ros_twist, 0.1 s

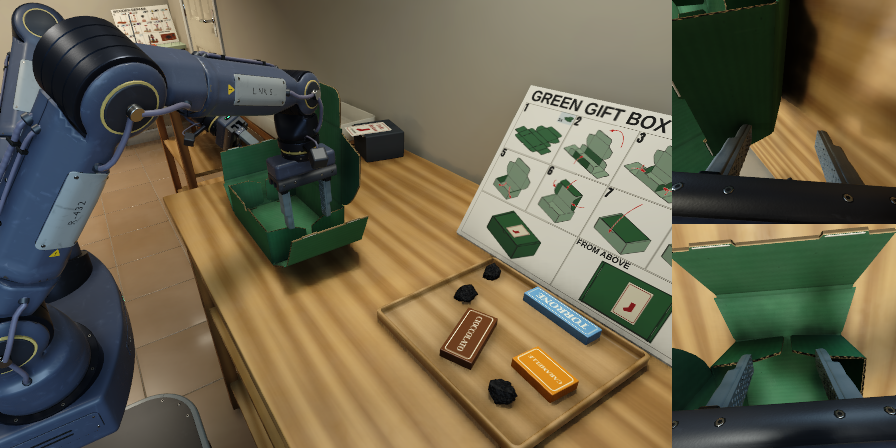R 526 -121 83, 2 0 -100, -100 -1 -2, 64. L 554 204 78, 47 -64 -61, 0 69 -72, 65. Base. Camera 251 -764 478, 39 76 -52, 87 -49 -6

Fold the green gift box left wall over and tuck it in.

right_twist: {linear: {x: 0.000, y: 0.000, z: 0.000}, angular: {x: 0.00, y: 0.00, z: 0.00}}
right_gripper: {position: 0.066}
left_twist: {linear: {x: 0.004, y: -0.154, z: -0.005}, angular: {x: -0.02, y: 0.00, z: 0.01}}
left_gripper: {position: 0.060}
cmd_vel: {linear: {x: 0.000, y: 0.000}, angular: {z: 0.00}}
